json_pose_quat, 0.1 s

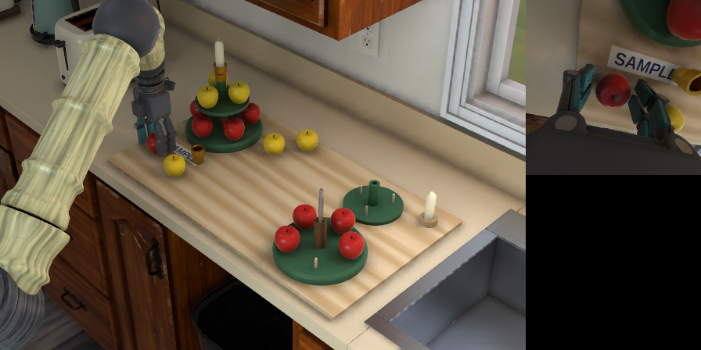R 822 83 952, 0 0 -100, -25 -97 0, 67. Camera -479 -1105 2112, 67 45 -59, 55 -84 -2
{"arm": {"position": [0.822, 0.083, 0.952], "rotation": [0.002, 0.992, -0.127, 0.001], "gripper": 0.067}}

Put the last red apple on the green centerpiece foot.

{"arm": {"position": [0.823, 0.083, 0.951], "gripper": 0.027}}
